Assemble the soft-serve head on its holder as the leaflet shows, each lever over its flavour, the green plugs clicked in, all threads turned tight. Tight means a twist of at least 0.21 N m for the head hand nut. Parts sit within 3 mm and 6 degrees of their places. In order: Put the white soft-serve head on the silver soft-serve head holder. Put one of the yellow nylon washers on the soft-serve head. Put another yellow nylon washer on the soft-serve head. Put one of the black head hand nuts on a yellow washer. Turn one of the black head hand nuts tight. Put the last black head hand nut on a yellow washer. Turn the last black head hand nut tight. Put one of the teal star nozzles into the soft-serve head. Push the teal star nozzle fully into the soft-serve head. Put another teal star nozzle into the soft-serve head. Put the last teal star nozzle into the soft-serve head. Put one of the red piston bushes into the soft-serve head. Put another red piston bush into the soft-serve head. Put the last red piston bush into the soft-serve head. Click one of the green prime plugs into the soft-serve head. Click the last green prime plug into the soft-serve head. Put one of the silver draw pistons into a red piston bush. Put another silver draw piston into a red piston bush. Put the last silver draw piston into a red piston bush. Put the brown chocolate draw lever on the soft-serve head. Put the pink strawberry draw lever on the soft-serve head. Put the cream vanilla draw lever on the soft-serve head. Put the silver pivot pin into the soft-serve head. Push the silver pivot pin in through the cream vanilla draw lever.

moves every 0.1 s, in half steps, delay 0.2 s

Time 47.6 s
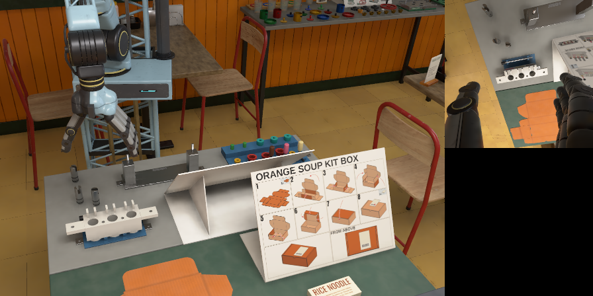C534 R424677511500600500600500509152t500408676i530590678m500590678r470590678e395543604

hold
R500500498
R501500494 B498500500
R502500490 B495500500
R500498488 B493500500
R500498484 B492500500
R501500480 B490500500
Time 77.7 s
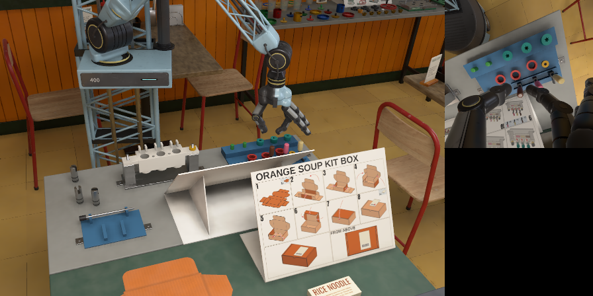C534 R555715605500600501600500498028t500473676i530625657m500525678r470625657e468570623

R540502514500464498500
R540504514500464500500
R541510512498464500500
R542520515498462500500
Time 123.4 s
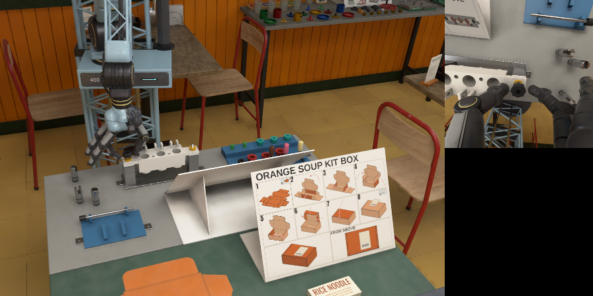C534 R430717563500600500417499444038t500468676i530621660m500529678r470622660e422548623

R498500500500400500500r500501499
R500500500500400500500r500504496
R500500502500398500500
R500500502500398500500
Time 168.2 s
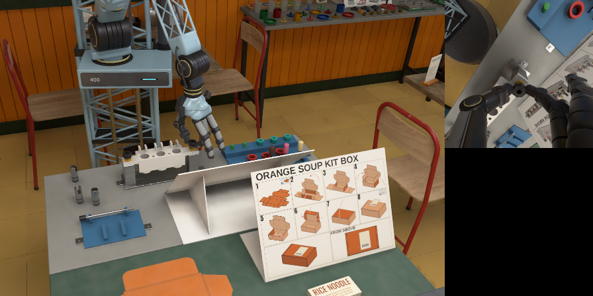C534 R483716582499600499570499429022t500477675i530598675m500522678r470596676e436550626

R494500499500604500500
R492500499500602500500
R492500501500602500500
R492500501500600500500
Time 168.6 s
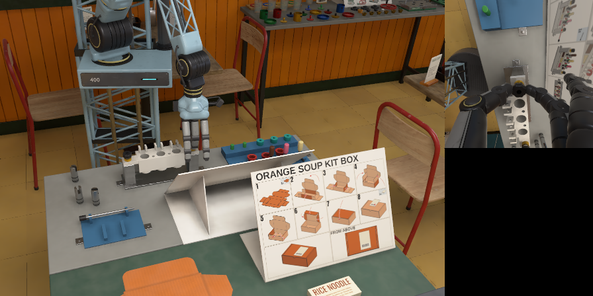C534 R483716582499600499500499400022t500476675i530596676m500521678r470594676e443550632

R492500501500594500500
R493500503500582500500
R493500503500558500500
R493500503500534500500
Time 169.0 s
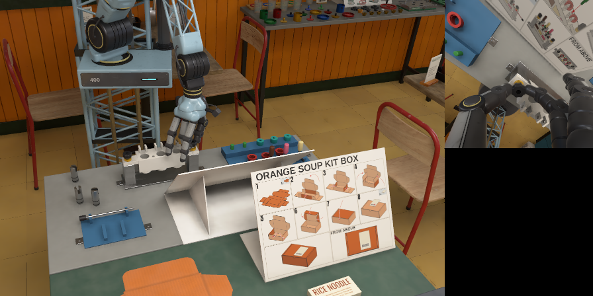C534 R483716581499600499434499425022t500475675i530595676m500520678r470594676e449550637

R495500503500516502500
hold
hold
R498500500500500500500
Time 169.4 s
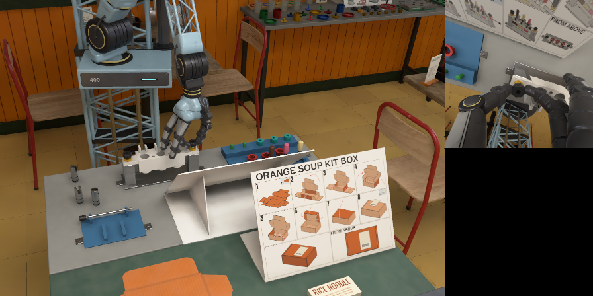C534 R483716581499600498418498443022t500475675i530595676m500520678r470594676e451551639

hold
hold
hold
hold
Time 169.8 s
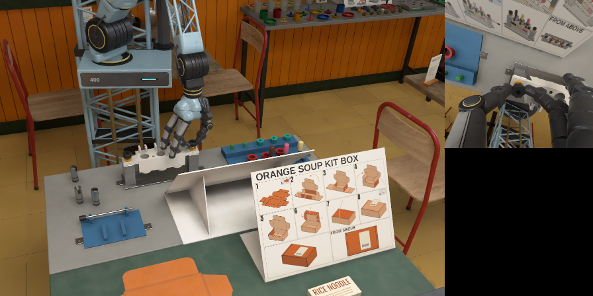C534 R483716581499600498418498443022t500475675i530595676m500520678r470594676e451551639

R500500500500500500500
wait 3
R498500502t500510497m500485494
R495500503t500502499m500496499
R495498505500494500500t500499500m500501500
R495500505502484500500
R497500504502468502500t500499500m500501500
R498500500500442502500
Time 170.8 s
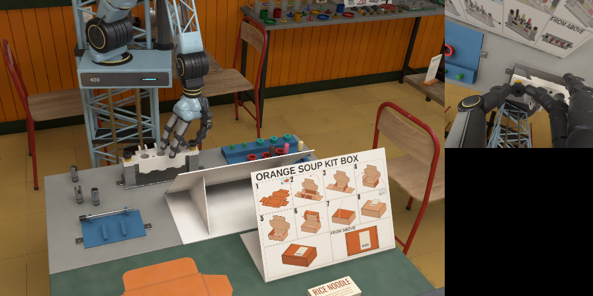C534 R483716582499600498421499439025t500473676i530595676m500522678r470594676e450550639

R500500500500422500500t500496500i500502499m500504500r500502499
R498498500502408500500t500494500i500513493m500508500r500513494
R498498500502400502500t500494500i500520488m500508499r500520489
R500500500500398502500t500498500i500520487m500504500
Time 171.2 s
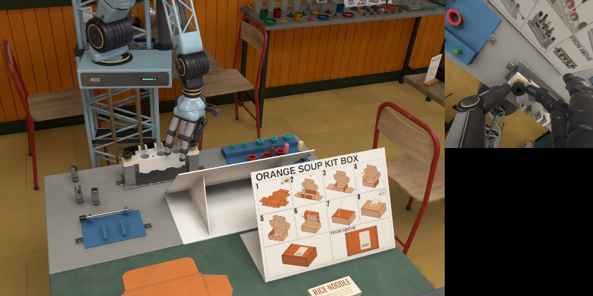C534 R482716582499600499464498407032t500470676i530599675m500526678r470598674e445550635

R500500500500398500500i500515489r500515489
R500500500502398500500i500511492m500499500r500512491
R498500500502398502500t500501500i500507494
R500500500502398502500r500506496
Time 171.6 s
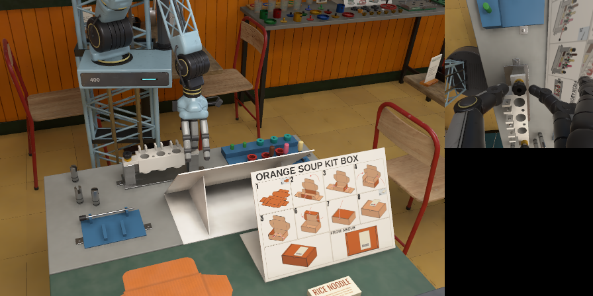C534 R482716582499600498539499408039t500468676i530620661m500530678r470619661e438550629

R500500500502398502500i500502498
R498500500502398500500
R498500500502398500500
R498500500502400502500r500502498
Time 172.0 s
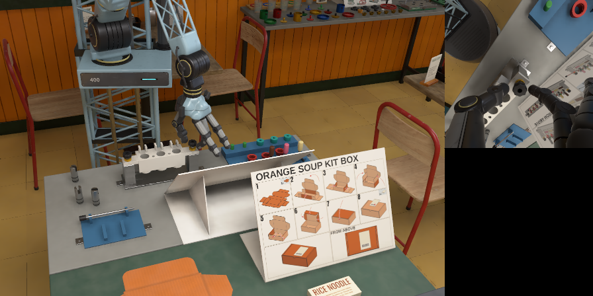C534 R483716582499600498593500462038t500468676i530624657m500530678r470623658e432550623

R500500500502400502500
R500500500502398500500
R498500500502398500500
R498500500500398500500
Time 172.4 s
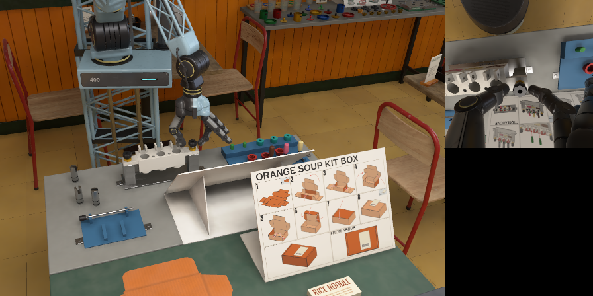C534 R482716582499600499593502537038t500468676i530624657m500530678r470623659e424552616

R502500500500398500500
R500500500502398502500
R498500500502400502500
R500500500502402502500
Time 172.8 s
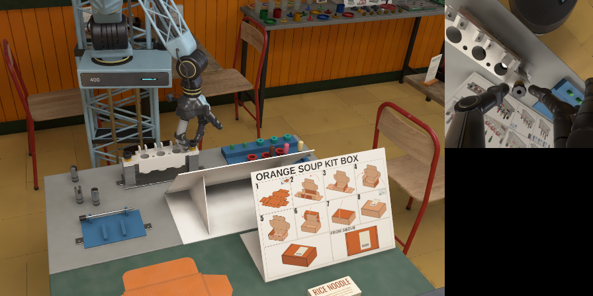C534 R482716582499600498540502592038t500468676i530624657m500530678r470623659e417555609

R500500500500404500500t500502500m500498500r500502498
R500500500502410500500t500505500m500495500
R500500500502420500500
R500500500500442500500t500505500m500495500
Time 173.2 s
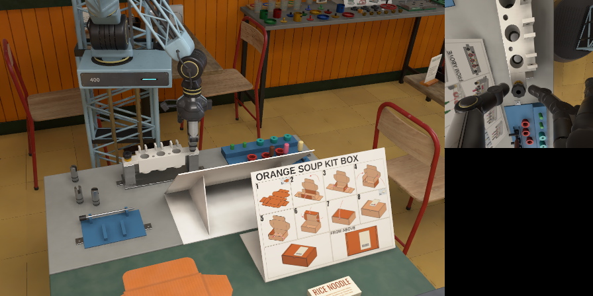C534 R482716582499600499469501595035t500470676i530624657m500528678r470622659e409559602

R500500500500468500500t500505500m500495500
R500500502500498500500t500501500m500495500
R500502502500526500500t500499500m500495500
R500500502500554500500t500502499m500499499
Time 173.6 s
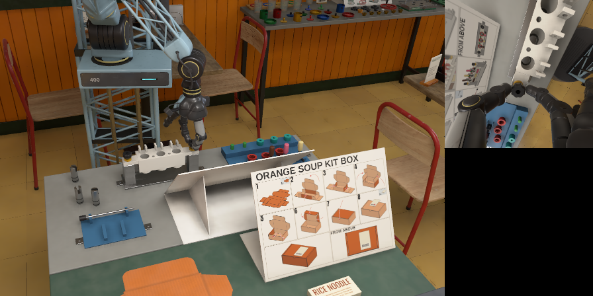C534 R482716582499600498445501584026t500473676i530624657m500522678r470622659e406561599

R500500500498576500500t500509497i500497503m500491496r500500499
R500500500498590498500t500515495i500493506m500483493r500497503
R500500500498596498500t500517494i500493506m500477491r500493505
R500498500500598498500i500492506r500493505
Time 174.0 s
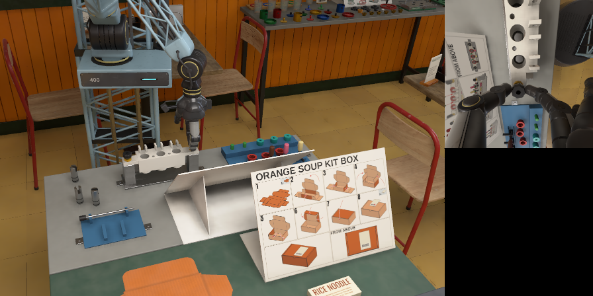C534 R482716582499600498494502600024t500474675i530622659m500521677r470619662e412557605

R500498500500600500500i500492506r500492506
R500498498498602500500t500514495i500492506r500492505
R500498498498604498500i500492505r500492505
R500498498498602498500i500492505r500494504
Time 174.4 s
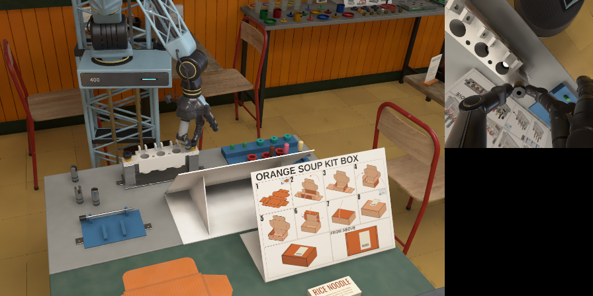C534 R482716582499600499564502577023t500476675i530612667m500522677r470610668e420554612

R501498496498602500500i500492505r500493504
R499498496498602500500i500492505
R499498496498602500500i500492504r500497502
R497498495498602498500i500495502r500497501
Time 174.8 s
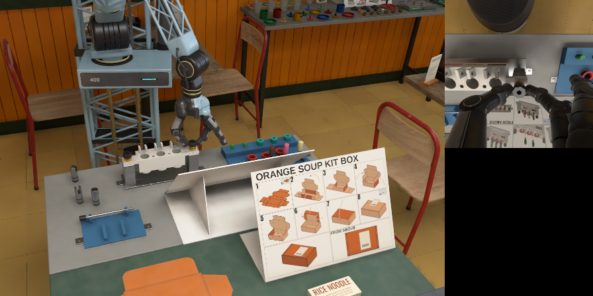C534 R483716582499600499599501510023t500476675i530603673m500522678r470602674e427551619

R497498495498604500500
R495498495500604500500i500497501r500499500
R495498495500602500500r500497501
R492498497498602500500
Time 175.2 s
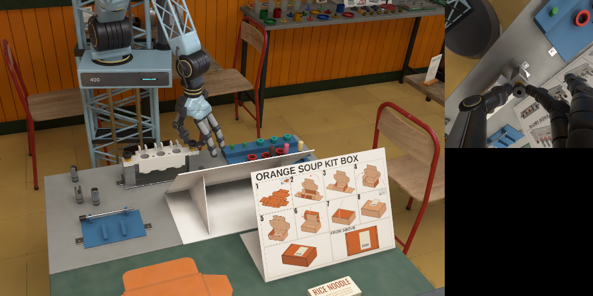C534 R483716582499600499578500437023t500476675i530597675m500522678r470599675e434550625

R492500497498602500500r500496502
R492500497500602500500
R490498498500602500500
R492500499500604500500
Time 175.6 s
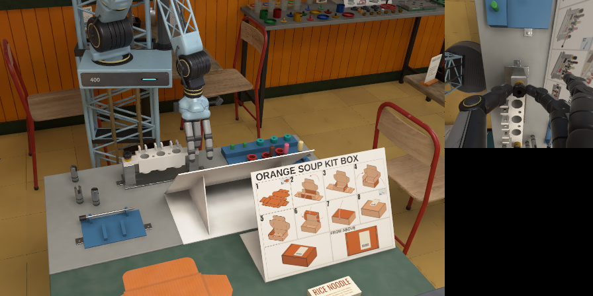C534 R484716582499600499513499401023t500476675i530595676m500522678r470595676e441550631

R490500500498602500500
R490500500498594500500
R491500503500584500500
R491500503500560500500
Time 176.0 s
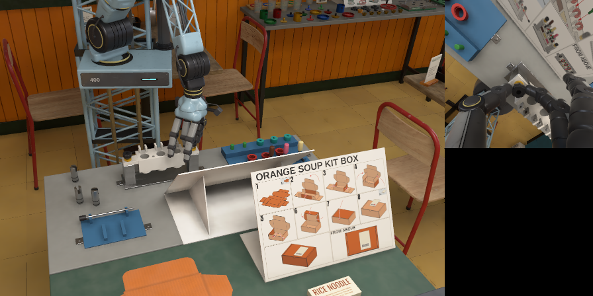C534 R483716581500600498441498419023t500475675i530595676m500521678r470595677e448550636

R491500505500536500500
R493500505500518500500
hold
R493500505502498502500
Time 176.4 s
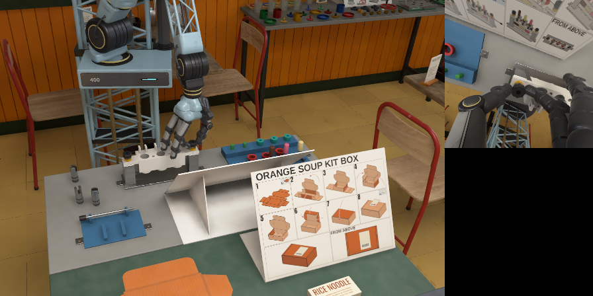C534 R483716581500600498418499442023t500475675i530595676m500521678r470595677e450551639

hold
hold
R498498500500500500500
hold
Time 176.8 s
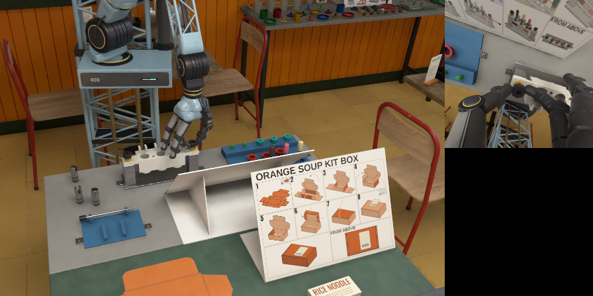C534 R483716581499600498418498442023t500475675i530595676m500521678r470595677e450551639

R498500502
hold
R500500500500500500500
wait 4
R498498502t500507498m500489496
R493498505t500499500m500499500
R493500505502492502500m500501500
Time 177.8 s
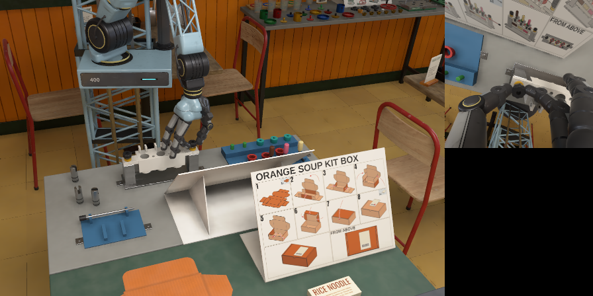C534 R483716581500600498418498443023t500475675i530595676m500521678r470595677e451551639

R493500505502478502500
R497500504500458502500t500500499m500501500
R498500502500434500500t500499500m500501500
R500498500502414500500t500495500i500504498m500506500r500504498
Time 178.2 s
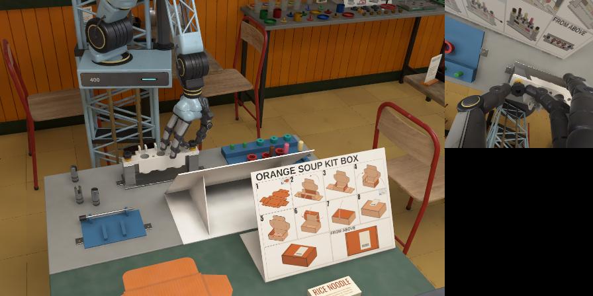C534 R483716582499600498425498434027t500473676i530595676m500523678r470595677e449550638

R498498498502404502500i500515492m500507499r500517491
R500500500502400502500i500520488m500505500r500520488
R500500500502398500500t500499500i500519488r500520487
R498500500502398500500i500515489r500513490
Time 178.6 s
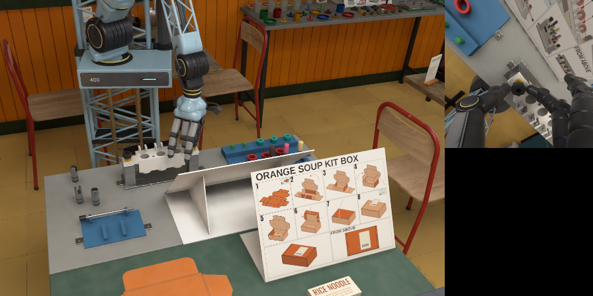C534 R482716582499600498481498402036t500469676i530604672m500528678r470605672e443550633

R498500500500398500500r500510492
R500500500500398502500i500506495r500506495
R500500500502398502500
R500500500502398502500i500502498
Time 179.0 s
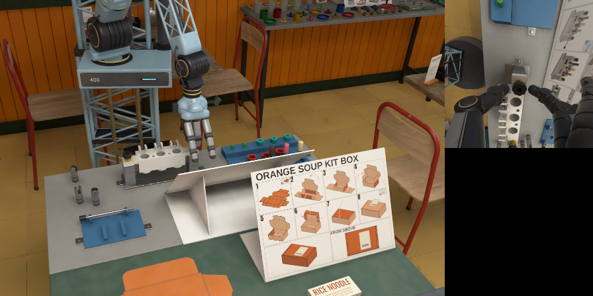C534 R482716582499600498555499416038t500468676i530622659m500529678r470622659e436550627

R498500500502398500500
R498498500502400500500i500501499
R498500500502400502500
R500500500502398502500r500500499
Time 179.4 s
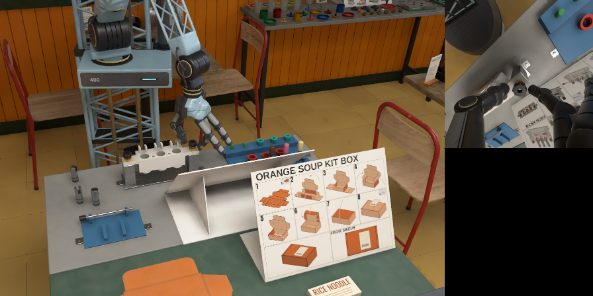C534 R482716582499600498598501479038t500468676i530624657m500529678r470624657e429551621

R500500500502398500500
R498500500502398500500r500501499
R498500500500398502500r500503497
R502500500500398502500r500503497
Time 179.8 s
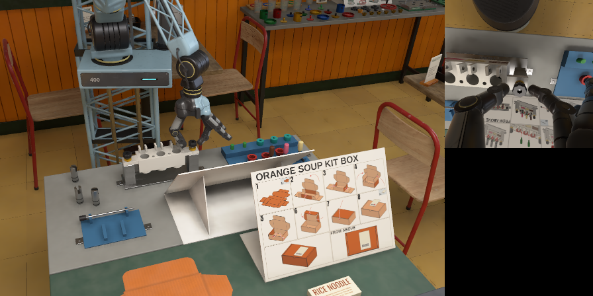C534 R482716582499600499585502553038t500468676i530625657m500529678r470621660e422553614

R500500502502398502500r500505496
R498500500502400500500r500503497
R500502500502402500500
R500500500502406500500t500503500m500497500r500503497
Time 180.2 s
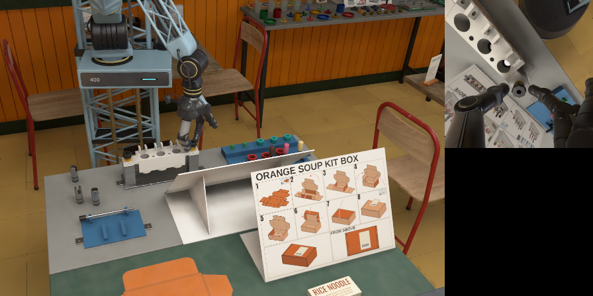C534 R482716582499600498523502597038t500468676i530625657m500529678r470621660e414556607

R500500500502412502500t500504500m500495500
R500500500500430500500t500504500m500495500
R500500500500452500500t500504500m500495500
R500500500500480500500t500501500m500495500
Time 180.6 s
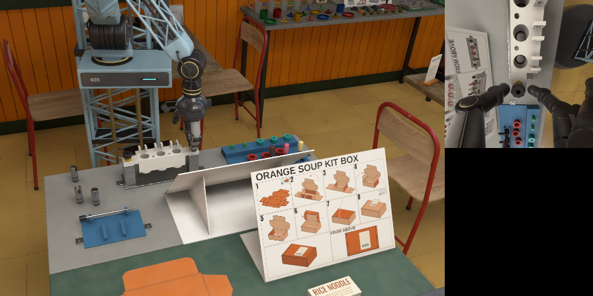C534 R482716582499600499456501590032t500471676i530625657m500526678r470620661e407561600

R500500500500508500500t500499500m500495500
R500500502500538500500m500495500
R500500502500564500500t500504499i500499501m500495498
R502500500498582498500t500510497i500496504m500487495r500500499
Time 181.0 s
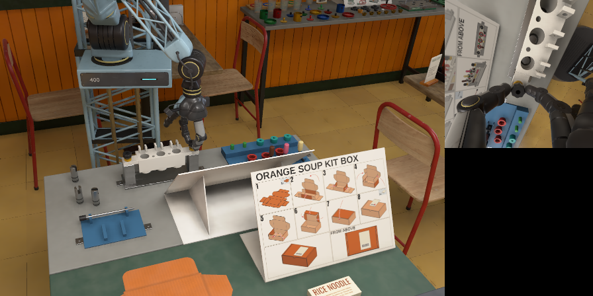C534 R482716582499600498449501586027t500472676i530625657m500522678r470621661e407560600

R502500498498592498500t500515495i500493506m500479491r500496503
R502498498498598498500t500514495i500492506m500477490r500494505
R500498498498602498500t500514496i500492506m500476490r500495504
R500498498498604500500t500513496i500492506r500496503
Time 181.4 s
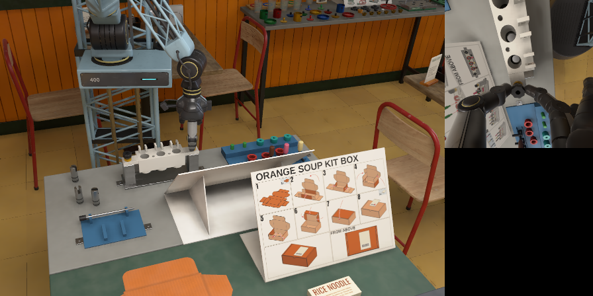C534 R482717582499600498510502600022t500475675i530620661m500521678r470615665e415556607

R500498498500604500500i500492505m500477490r500496502
R499498496498602498500i500492505r500497502
R499498496498602498500i500492505m500477491r500498501
R499498496498604500500i500492505r500495503
